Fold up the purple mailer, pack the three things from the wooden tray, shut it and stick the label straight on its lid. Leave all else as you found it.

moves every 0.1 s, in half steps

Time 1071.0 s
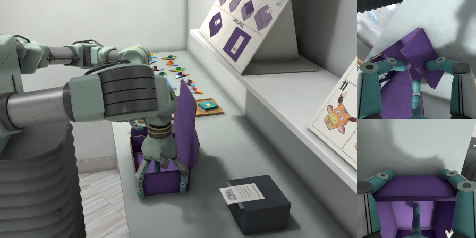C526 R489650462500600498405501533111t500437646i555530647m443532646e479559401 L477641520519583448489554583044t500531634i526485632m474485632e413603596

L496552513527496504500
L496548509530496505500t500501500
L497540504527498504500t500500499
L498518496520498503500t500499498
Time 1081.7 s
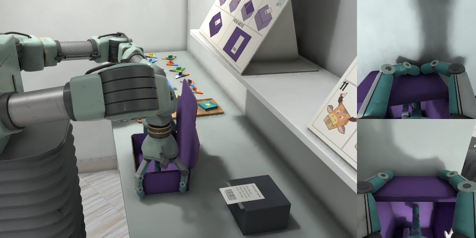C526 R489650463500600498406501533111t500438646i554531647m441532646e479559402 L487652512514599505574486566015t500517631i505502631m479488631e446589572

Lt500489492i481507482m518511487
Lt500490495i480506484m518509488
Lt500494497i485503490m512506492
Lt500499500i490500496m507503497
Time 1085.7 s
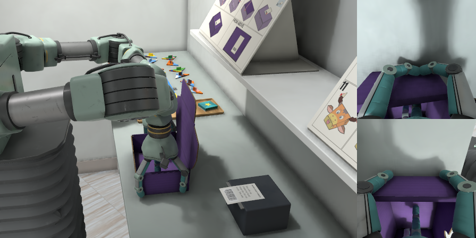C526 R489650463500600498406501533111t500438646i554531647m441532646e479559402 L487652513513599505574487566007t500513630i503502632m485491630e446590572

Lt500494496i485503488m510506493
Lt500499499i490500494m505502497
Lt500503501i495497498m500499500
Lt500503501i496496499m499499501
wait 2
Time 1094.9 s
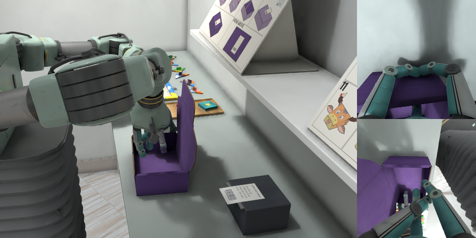C526 R483621460495597524406488533030t500533630i513513655m485508655e471549379 L487652512514599505574487566007t500512631i500502632m482491631e446590571

Lt500493495i486505487m513507491
Lt500498498i491502493m508504496
Lt500502500i497498498m503500499
Lt500503501i498497499m502500500
hold
Lt500501500
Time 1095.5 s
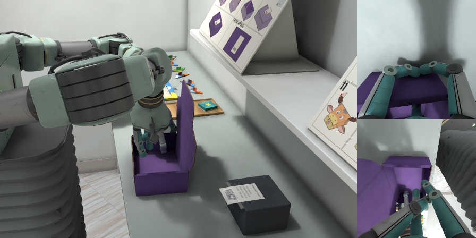C526 R483621460495597524406488533030t500534630i513512655m485508655e471549379 L487652512514599505574487566009t500516632i501501632m482489632e446590571

Lt500495497i491502493m508505495
Lt500489493i484506485m516509489
Lt500486491i481509480m519511485
Lt500492495i485505486m515508490
Lt500497498i490502492m510505495
Lt500502500i495498497m504502498
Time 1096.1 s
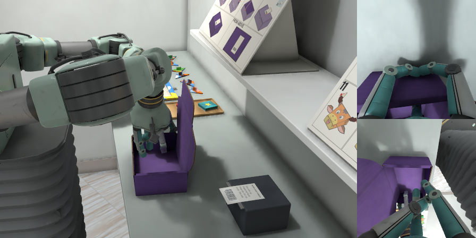C526 R483621460495597524406488533030t500534630i513512655m485508655e471549379 L487652512514599505574487566007t500513630i501502631m483491631e446590571

Lt500504501i498497499m501500500
Li498497499
R496498502501496497500 Lt500501500i497498498m502501499
R492496511507488492500 L497500499t500493496i489503491m511506493
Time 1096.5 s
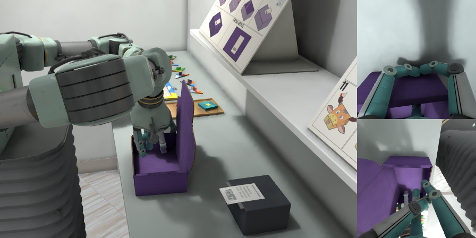C526 R483621460496597524406488533030t500534630i513512655m485508655e471549379 L487652512514599505574487566010t500516631i501501632m482489632e446590571

R485496523513472482500 L497502499t500487492i482507483m517510487
R475494544523452470500 Lt500487492i481508481m519511486
R467494559532434457500 Lt500493496i486504487m514508491
R461492574538420447500 Lt500498498i490501493m509504495
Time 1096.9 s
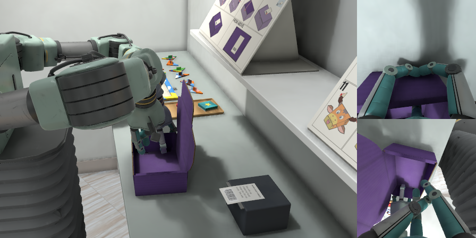C526 R480621466502594533401498512030t500534630i513512655m485508655e471550378 L487652512514599505574487566007t500513630i501502631m483491631e446590571

R458492580542412442500 Lt500502501i496498498m504501499
R456492585544408441500 Lt500504502i498496500m501500500
R458494589542412442500e516546510 Lt500503501
R461502594538424451500e523546531
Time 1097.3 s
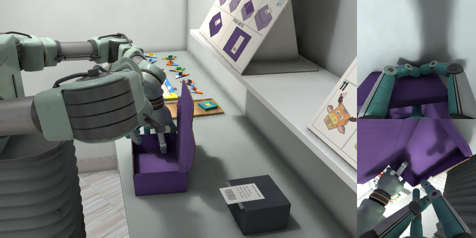C526 R475620479508583556410530469030t500534630i513512655m485508655e473556378 L487652512514599505574487566010t500516631i501501631m482490632e446590571

R464510601529440460500 Lt500496498i493500495m507504497
R470522605519462475500 Lt500490494i486505488m514508491
R476530602511478486500 Lt500486491i481508481m520511486
R481532590 Lt500491494i484505485m517509489
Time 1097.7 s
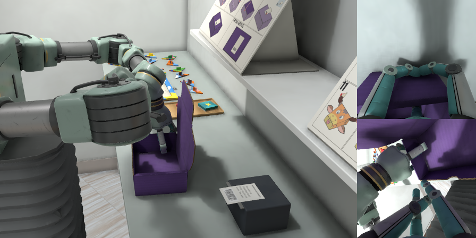C526 R470623495505574567427549452030t500534630i513512655m485508655e477562388 L487652512514599505574487566008t500513630i501502631m483491631e446590571

R485530575 Lt500496497i488502491m512506493
R488522556e514524558 Lt500500499i493499496m506502497
R491516536e508516538 Lt500504502i498496500m501500500
R494508519e504508525 Li498495500
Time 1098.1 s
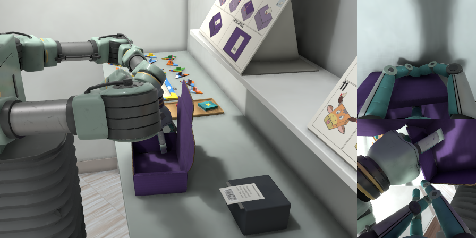C526 R468627505505573568429550451030t500534630i513512655m485508655e480567399 L487652512514599505574487566009t500515630i501502631m482491631e446590571

Lt500502501
Lt500497498i493499496m507503497
Lt500490494i486504488m514508491
Lt500486491i481508481m520511485
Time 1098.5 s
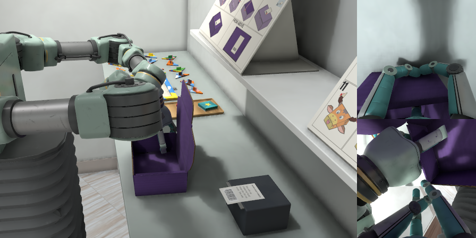C526 R468628507505573568428550451030t500534630i513512655m485508655e480567400 L487652512514599505574487566008t500514630i500502631m482490631e446590571

Lt500489493i482507482m519511486
Lt500494496i486504488m514507491
Lt500499498i491500493m509504495
Lt500503501i496497499m504501499
Lt500504502i498495500m502500500
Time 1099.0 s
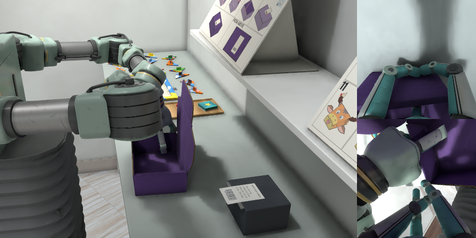C526 R468628507505573568428550451030t500534630i513512655m485508655e480567400 L487652512514599504574487566009t500515630i501502631m482491631e446590571

hold
Lt500501500i497496499
Lt500494496i489502492m510506494
Lt500487492i483506484m517510487
Lt500487491i481507481m519511485
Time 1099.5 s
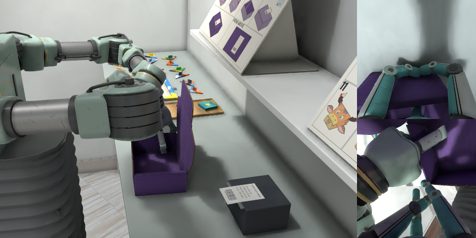C526 R468628507505573568428550451030t500534630i513512655m485508655e480567400 L487652512513599505574487566008t500513629i500502630m482491631e446590571

Lt500492495i485504486m516508489
Lt500497498i489501492m511505494
Lt500501501i494498497m506502498
Lt500505502i498496500m502500500
hold
R499502498 Li498496500
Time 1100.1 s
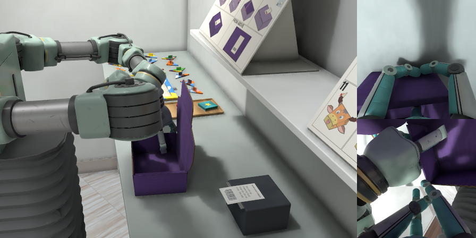C526 R468628507505573568428550451030t500534630i513512655m485508655e480567400 L487652512514599505574487566010t500517631i501501631m482490632e446590571

R499510498500502500500 Lt500494497i491501493m509505495
R499516498 Lt500488493i484505486m516509489
R498522496 Lt500486491i481508481m519511485
R498524496 Lt500491494i483506484m517510488
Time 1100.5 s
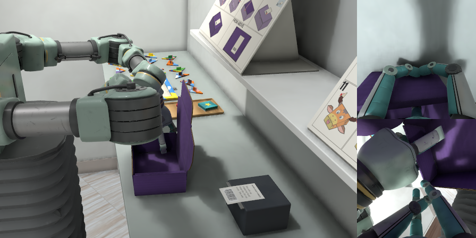C526 R468630506506573568428550452028t500534630i511511655m485508655e481569400 L487652512513599505574487566008t500513629i500502630m483491631e446590571

R497526495 Lt500495497i487503490m513507492
R497530495 Lt500499499i492499495m508503496
R497532495 Lt500504502i498496500m502500500
R497534495i509508503 L500498500i498495500m501500500
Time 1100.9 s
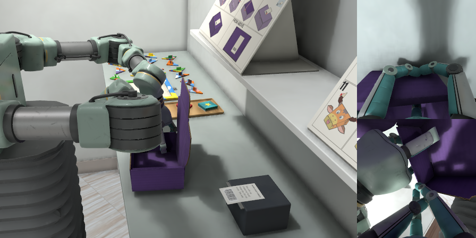C526 R468633506506573569428551452019t500534630i501502651m485508655e481573400 L487652512514599504574487566009t500516631i501502631m483490631e446590571

R497534495i512511504 Lt500503501
R497530495e501518502 Lt500499499i494498497m505503498
Ri521519509m501499500 Lt500492495i487503489m513507492
R496518497498502501500i518518509 Lt500486490i481507481m519511485
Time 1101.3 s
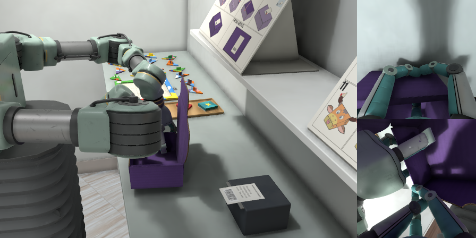C526 R468635505506572569428551453022t500534630i496498648m483506655e481575399 L487652512514599504574487566008t500514629i500502631m482490632e446590571

Ri527524510m504502500 Lt500488492
Ri529526509m503502500 Lt500493495i485504487m515509489
Ri532529509m503503500 Lt500497498i490501493m511505494
Ri533530508m502502500 Lt500502501i495497498m505502498
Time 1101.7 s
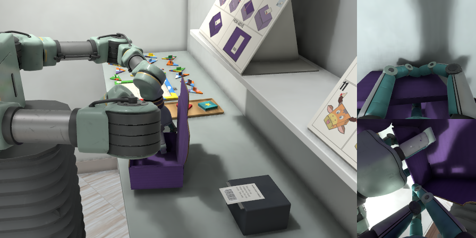C526 R468635505506571570428552453020t500534630i497498649m485507655e481575398 L487652512514599504574487566008t500514629i500502630m482490632e446590571

Ri535532508 Lt500504502i499495500m502501499
Ri536533508m501502500 Lt500504502m502501499
Ri537535507 Lt500502501i498496500
Ri538537507m501503500 Lt500496498i492500495m507505495
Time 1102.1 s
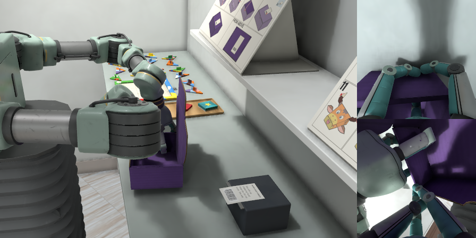C526 R468635505506571570428552454020t500534629i497500649m485507655e481575398 L488652512514599505574487566010t500517631i501501631m482489632e446590571

Ri540538507 L497500499t500491495i487504490m513508491
Ri542540506 L497502499t500491495m512508491
Ri542540506 L498504501t500495497i490502493m510506493
Ri542540506m500502500 L500504500t500501500i495498498m505502497
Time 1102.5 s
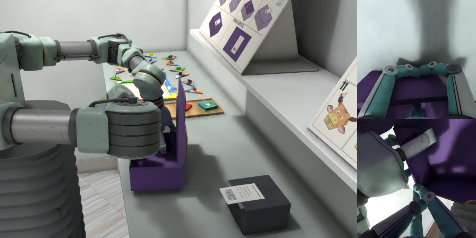C526 R468635505506571570428552454020t500535629i498501650m486509655e481575398 L487653512514599504574487566009t500514630i500503630m482490632e446590571

Ri542541506m500501500 L500506500t500503501i498496500m502500499
Li498496501
Ri538539506 Lt500501501
Ri538539506 Lt500498499i495498498m505503498
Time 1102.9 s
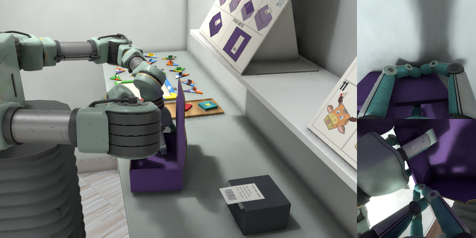C526 R469635505507571570428552454020t500534630i500504649m485509655e481575398 L488653512514599504574487566010t500517631i500502630m482489632e446590571

Ri540540506 Lt500494498i492501495m508505496
Ri542541505 Lt500494497i492502494m509505495
Ri544542505m499500500 Lt500497498i493501496m507504496
Ri545542504 Lt500502501i498497501m502501500
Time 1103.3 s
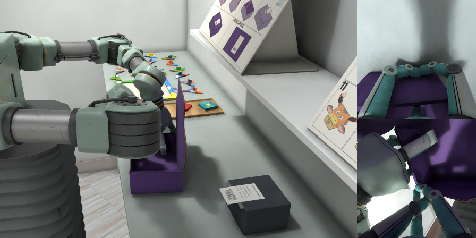C526 R469634505507571570428552454021t500534630i501505649m485509655e481575398 L487653512514599505574487566009t500514630i500502630m482490632e446590571

Ri546543504m499499500
R494524501m500499500
Lm502501499
Lt500498499i496499498m504503498
Lt500495497i493501495m508505495
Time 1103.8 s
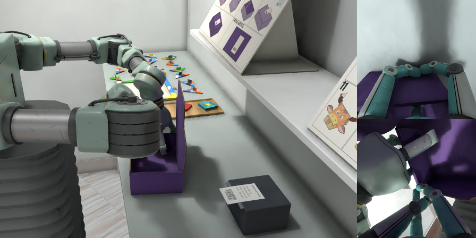C526 R469634505507571570428552454022t500534630i502506650m485508655e481574398 L487653512514599505574487566010t500516631i500502631m482489632e446590571

Lt500494497i492502494
R494524501 Lt500498500i495499498m504503498
R493514504 L499496503t500501501i498498500m502501500
R494500505 L499492503i498497500
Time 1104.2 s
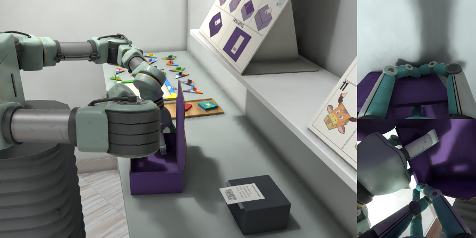C526 R469634505507571570428552454023t500534630i503507650m485508655e481574398 L487653512514599505574487566009t500515631i500502631m482490632e446590571

R493488508 Lt500501500
R493480508i542539502
R494462510i511514498 Lt500494496i491503493m509506494
R495456503 Lt500488492i484507485m517511487
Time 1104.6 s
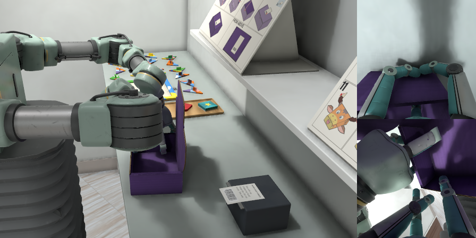C526 R468632507506573568428550453059t500534630i543543655m485508655e481572400 L488653513513599504574487566009t500515631i500501631m482489632e446590571

R495462494i496497501e495466496 Lt500486491i482509481m520512484
R498470487i493490502 Lt500491494i486506487m515510489
Ri489486502 Lt500497498i490502493m510506494
Ri480478501 Lt500501500i495499497m505503497
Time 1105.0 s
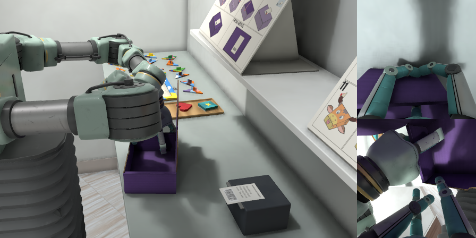C526 R468627505506573568428550453050t500534630i534534657m485508655e480567399 L487653512514599504574487566008t500513630i499502630m482489632e446590572

R498494496i481480499 Lt500504501i499496500m502501499
Ri486485498 Lt500503501
Ri491491498
Lt500495497i491502493m509507494
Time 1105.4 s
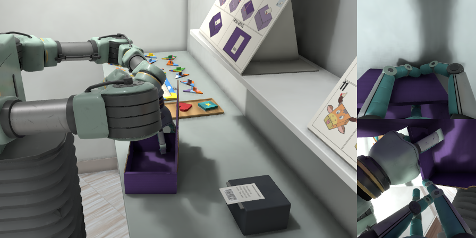C526 R468626505506573568428550453032t500534630i515514656m485508655e480566399 L487653512514599505574487566010t500516631i500501631m482488632e446590572

Lt500488493i484506485m516511488
Lt500486491i482508481m519513484
Lt500490493i484506485m517511487
R498498496 Lt500494496i487503489m514508490
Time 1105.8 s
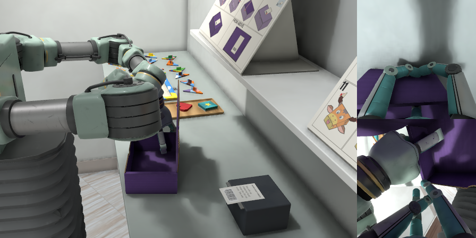C526 R468626505506573568428550453030t500534630i513512655m485508655e480566399 L487653512514599504574487566008t500513629i500502630m482490632e446590571

R499490485 Lt500500499i496498495m509505494
R501478466 Lt500513504i515486505m498499502
R504464437497504504500 Lt500521507i529478507m488493505
R508454410494512505500e474454414 Lt500522507i528480507m484493506
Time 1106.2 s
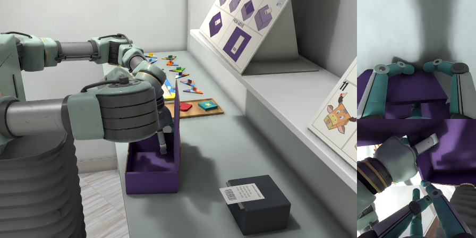C526 R469623500506573568427550453030t500534630i513512655m485508655e479565394 L487653513514599504574487566035t500528635i517488636m477486635e446590572

R511460389487528514500e467448409 Li524486503
R512472379479544520500e464446420 L498496496i511495501m494497502
R513490376470558529500e466452434 L495488494498506501500t500501500m496498501
R514504378464570534500e470456450 L490474489496512500500m497498501
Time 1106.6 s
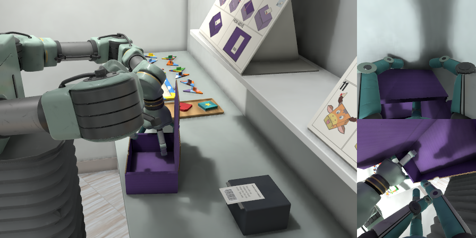C526 R471620481512581557413537467030t500534630i513512655m485508655e474557381 L487652512513599504575487565058t500537637i532480637m468482637e446590571

R514512378461576538500e473460460 L483452489488514504500i501501500m498499500
R514514378459580539500e476464470 L473430491484510508500i500501500m501500500
R516514377457580540500e477468473 L464418496481506512500i499501500
R517516379457580540500e481474476 L455414500482502514500
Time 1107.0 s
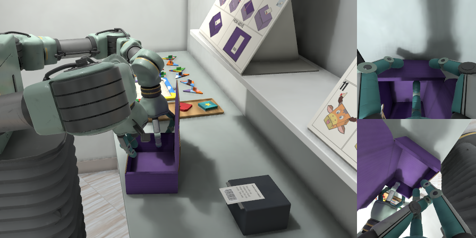C526 R474623462513594533401513501030t500534630i513512655m485508655e470551375 L483642510510599496579495562058t500537637i532481637m468482637e445586574

R517516384459578539500 L446422514488498513500t500499501i499501500
R515516389462574535500 L441432530495494512500
R514512408468562530500 L435440544500492509500t500499500
R510508427475546522500 L434446552505490509500
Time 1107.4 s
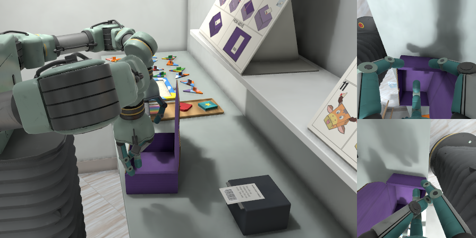C526 R477625445503599511407499537030t500534630i513512655m485508655e467548371 L474632515504600492577502564056t500536637i531482637m469482637e440581580

R504504455485528514500 L439452551505490506500
R502500477 L448460544505490506500
R500500491496506502500 L464472530
hold
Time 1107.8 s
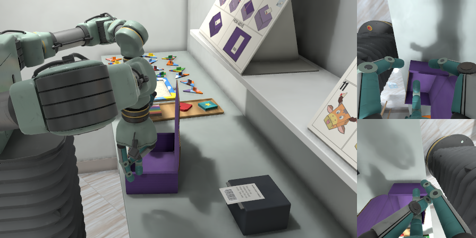C526 R477626440499600506411496546030t500534630i513512655m485508655e466548370 L467626521502600495574502568056t500536637i531482637m469482637e434577586

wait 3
R497498499500500500500
hold
hold
R498498501
hold
hold
Lt500502501i501499501m499499501
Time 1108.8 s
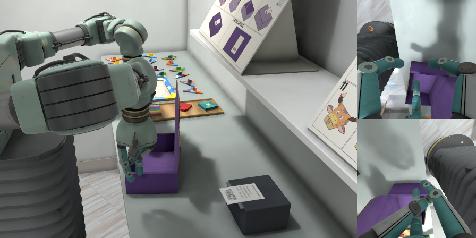C526 R477626440499600506411497546030t500534630i513512655m485508655e467548370 L466626522501600495574502568056t500536637i531482637m469482637e433576586

Lt500511507i509495507m491495507
Lt500528511i523487511m477487511
R497498499 Lt500537509i529483509m471483509
Lt500532503i526485503m474485503
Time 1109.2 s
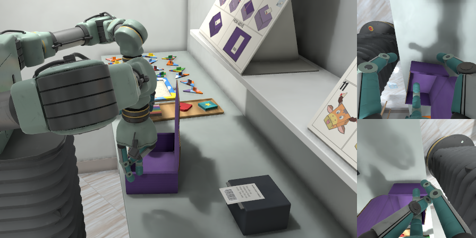C526 R477626440499600506411497546030t500534630i513512655m485508655e467548370 L466626522501600495574502568106t500563648i552470648m448470648e433576586

Lt500518499i519489499m481489499
Lt500508498m490494498
hold
hold
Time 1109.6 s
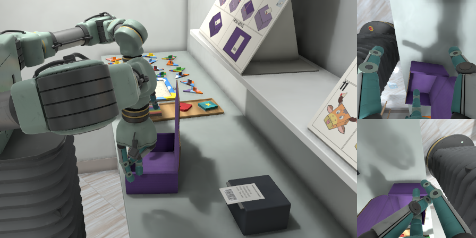C526 R477626440499600506411497546030t500534630i513512655m485508655e467548370 L466626522501600495574502568142t500581647i571459647m430459647e433576586

hold
Rt500496504i502501501m498501501
Rt500473518i516508502m485509502
Rt500442526i536518499m465520499
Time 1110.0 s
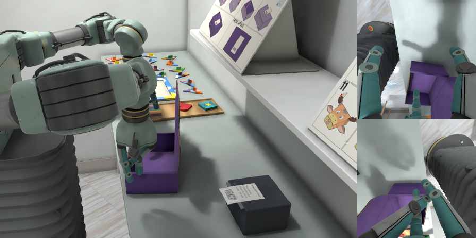C526 R477626440499600506411497546032t500526636i517514656m480511657e467548370 L466626522501600495574502568142t500582647i571459647m429459647e433576586

Rt500415519i548524493m460524495
Rt500416501i544522489m461523491
hold
Rt500472492i514507494m481511491
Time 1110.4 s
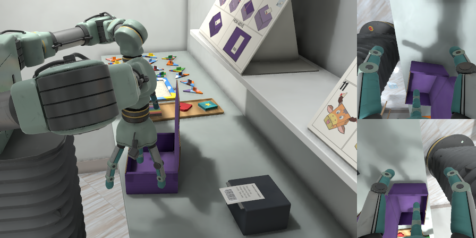C526 R477626440499600506411497546126t500431652i566538649m441534653e467548370 L466626522501600495574502568142t500582647i571459647m429459647e433576586

Rt500487495m488507494
hold
R493498504500502500500
R482498514498508501500
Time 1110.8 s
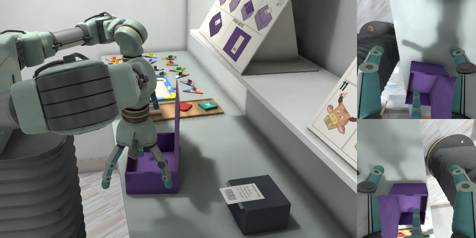C526 R477626440499600506411497546142t500419647i571541646m429541647e467548370 L466626522501600495574502568142t500582647i571459647m429459647e433576586

R464500527498518501500
R444502544496528500500
R425504561496538500500
R412504574496544500500e532492594
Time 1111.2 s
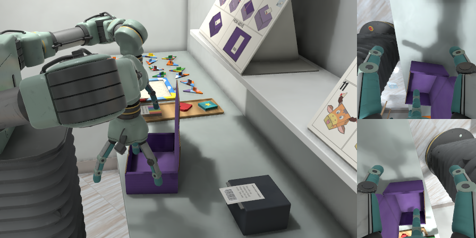C526 R471627446500600504418498557142t500418647i571541646m429541647e469548376 L466626522501600495574502568142t500582647i571459647m429459647e433576586

R404506580496548500500
R401506584496550500500
R408514583496548502500
R421526583496542502500
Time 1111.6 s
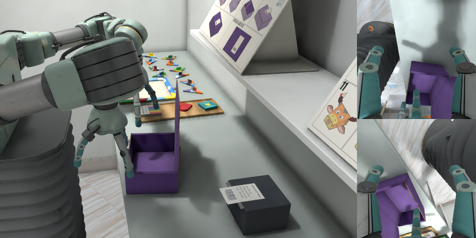C526 R456628459501600501434500576142t500418647i571541646m429541647e474547394 L466626522501600495574502568142t500582647i571459647m429459647e433576586

R443542581498532501500
R467556580500520500500
R486564570
R502564553
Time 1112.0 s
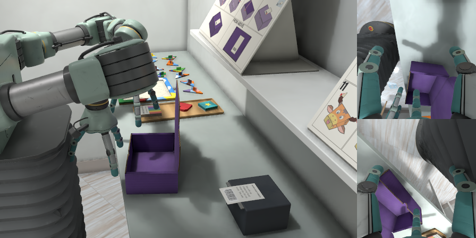C526 R449636471500600500446500584142t500418647i571541646m429541647e478553412 L466626522501600495574502568142t500582647i571459647m429459647e433576586

R510556533
R513542516
R510526506
hold
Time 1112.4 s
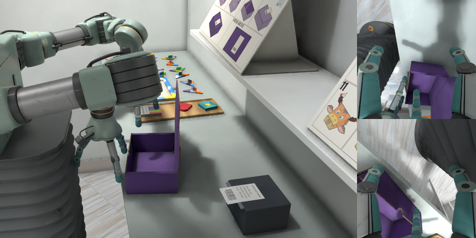C526 R451643476500600500446500584142t500418647i571541646m429541647e479559417 L466626522501600495574502568142t500582647i571459647m429459647e433576586

hold
R499500498 L497498499
hold
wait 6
R505500497
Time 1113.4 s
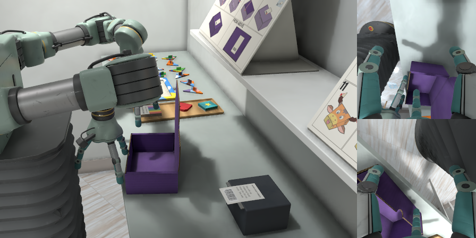C526 R452644476500600500446500584142t500418647i571541646m429541647e479560417 L466626522501600495574502568142t500582647i571459647m429459647e433576586

R512500496e498494496
R513502495e499496494
R511500495500496500500
R509498491500492500500
